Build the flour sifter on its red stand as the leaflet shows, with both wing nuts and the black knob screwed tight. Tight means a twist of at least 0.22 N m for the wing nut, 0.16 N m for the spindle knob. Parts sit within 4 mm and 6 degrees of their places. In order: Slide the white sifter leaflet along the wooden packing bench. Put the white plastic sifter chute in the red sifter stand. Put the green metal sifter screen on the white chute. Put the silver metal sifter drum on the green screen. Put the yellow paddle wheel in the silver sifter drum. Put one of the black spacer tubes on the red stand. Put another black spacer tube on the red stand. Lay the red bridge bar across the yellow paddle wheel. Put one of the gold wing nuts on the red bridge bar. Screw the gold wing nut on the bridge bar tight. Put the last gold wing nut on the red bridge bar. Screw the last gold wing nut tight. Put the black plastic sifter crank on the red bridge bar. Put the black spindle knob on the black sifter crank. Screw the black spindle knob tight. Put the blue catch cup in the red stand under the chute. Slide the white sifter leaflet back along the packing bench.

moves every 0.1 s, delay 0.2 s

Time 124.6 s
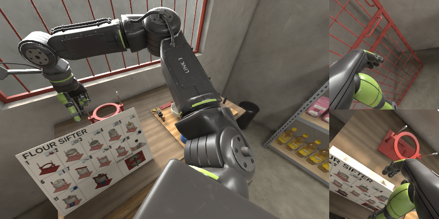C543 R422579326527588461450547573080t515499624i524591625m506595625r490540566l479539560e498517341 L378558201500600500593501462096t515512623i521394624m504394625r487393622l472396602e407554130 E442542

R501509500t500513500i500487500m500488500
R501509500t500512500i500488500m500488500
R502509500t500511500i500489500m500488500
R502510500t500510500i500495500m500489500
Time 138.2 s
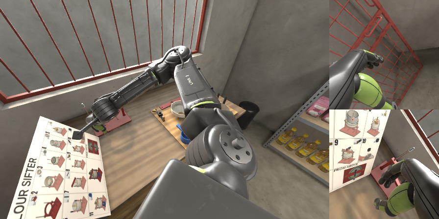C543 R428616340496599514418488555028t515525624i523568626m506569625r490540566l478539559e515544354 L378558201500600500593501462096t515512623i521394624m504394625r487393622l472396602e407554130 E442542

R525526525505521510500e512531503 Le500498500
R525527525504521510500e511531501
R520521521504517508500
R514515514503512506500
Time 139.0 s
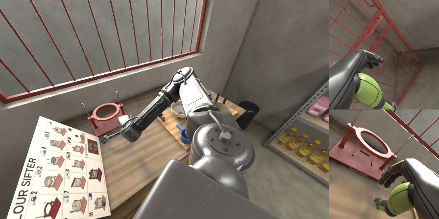C543 R444634357484594530456466583028t515525624i523568626m506569625r490540566l478539559e521560355 L378558201499600500593501462096t515512623i521394624m504394625r487393622l472396602e407554130 E442542

hold
hold
R500500499
hold
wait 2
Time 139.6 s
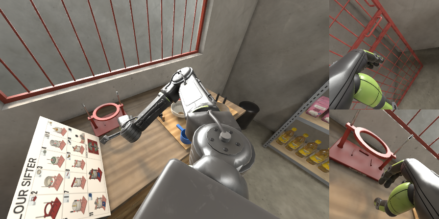C543 R444634357484594530456466583028t515525624i523568626m506569625r490540566l478539559e520560355 L378558202500600500593501462096t515512623i521394624m504394625r487393622l472396602e407554130 E442542

B499498496
B498490485
B496480469
B493470453
R504501505 B490462441
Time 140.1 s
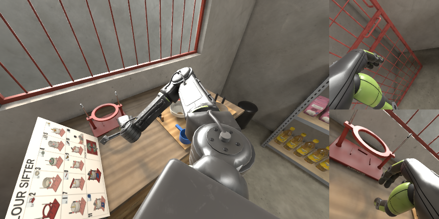C542 R444634358485594531456466583028t515525624i523568626m506569625r490540566l478539559e524560358 L378558202500600501593500462096t515512623i521394624m504394625r487393622l472396602e408554134 E442542

B489458434
B488457431
B489458433
B490462440
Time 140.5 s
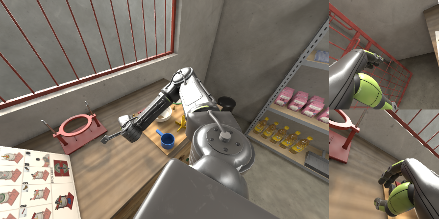C543 R444634358484594530456466583028t515525624i523568626m506569625r490540566l478539559e521560355 L379558202499600500593501462096t515512623i521394624m504394625r487393622l472396602e407554130 E442542

B492469450
B494477464
B497487480
hold
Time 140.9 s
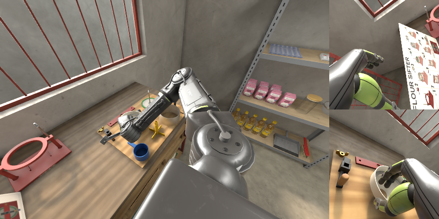C543 R443634357484594530456466583028t515525624i523568626m506569625r490540566l478539559e521560355 L378557201499600500593501462096t515512623i521394624m504394625r487393622l472396602e406554130 E442542

hold
hold
hold
hold
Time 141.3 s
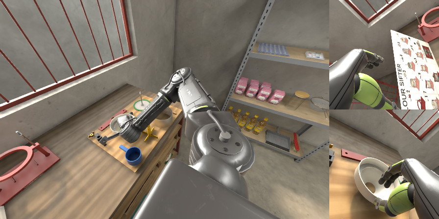C543 R443634357484594530456466583028t515525624i523568626m506569625r490540566l478539559e520560355 L378558201500600500593500463096t515512623i521394624m504394625r487393622l472396602e407554130 E442542

hold
hold
hold
hold
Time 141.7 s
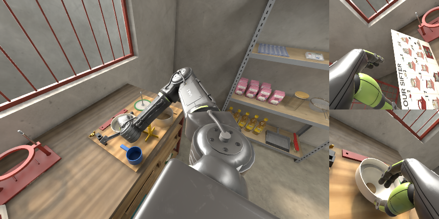C543 R443634357484594530456466583028t515525624i523568626m506569625r490540566l478539559e520560355 L378558201499600500593501462096t515512623i521394624m504394625r487393622l472396602e407554130 E442542

hold
E509500
E533500
E565500
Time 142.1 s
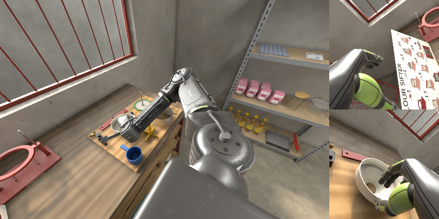C543 R444634357484594530456466583028t515525624i523568626m506569625r490540566l478539559e520560355 L378558202500600500593501462096t515512623i521394624m504394625r487393622l472396602e407554130 E442542

E592500
E603500
E593500
E564500
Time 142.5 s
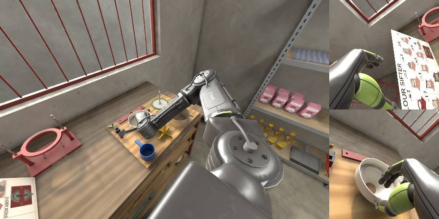C543 R481634367493594533480466592028t515525624i523568626m506569625r490540566l478539559e554560345 L376558235500600500579501439096t515512623i521394624m504394625r487393622l472396602e384554159 E458542

hold
hold
hold
hold
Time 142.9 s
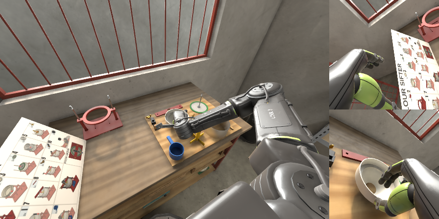C543 R519634367502594534506466594028t515525624i523568626m506569625r490540566l478539559e584560325 L382558268500600500559501420096t515512623i521394624m504394625r487393622l472396602e370554192 E474542

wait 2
R504502500
R508506501
R509511501
R508514501499499500500
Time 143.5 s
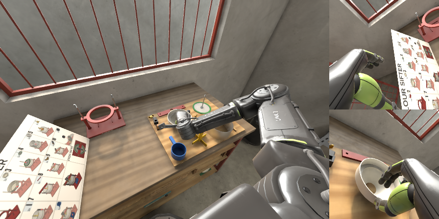C543 R521635367503594534507466594028t515525624i523568626m506569625r490540566l478539559e586561324 L383558269500600500559501419096t515512623i521394624m504394625r487393622l472396602e369554193 E474542

R505514500
R502513499
R500509499
R500505499
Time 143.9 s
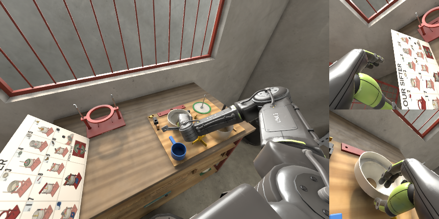C543 R524640367503594533506467594028t515525624i523568626m506569625r490540566l478539559e586563323 L383558269500600500559501419096t515512623i521394624m504394625r487393622l472396602e369554193 E474542

hold
R501500500
Rt500505500i500494500m500495500
hold
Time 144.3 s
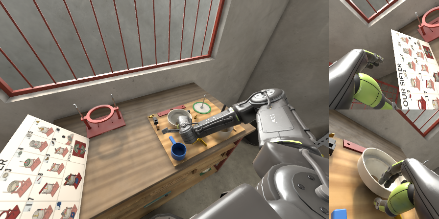C543 R524643367503594533506467594028t515525624i523568626m506569625r490540566l478539559e585564324 L383558269500600500559501419096t515512623i521394624m504394625r487393622l472396602e369554193 E474542

R500499499t500505500i500494500m500495500
Rt500504500i500494500m500495500
Rt500504500i500494500m500495500
Rt500504500i500494500m500495500
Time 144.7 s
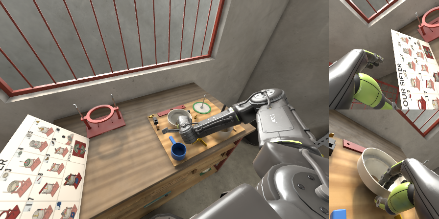C543 R524644368503594533506467594017t515530624i523562626m506563625r490540566l478539559e585564324 L383558269500600500559501419096t515512623i521394624m504394625r487393622l472396602e369554193 E474542

Rt500504500i500494500m500495500
Rt500504500i500494500m500495500
Rt500504500i500495499m500495500
Rt500505500m500495500
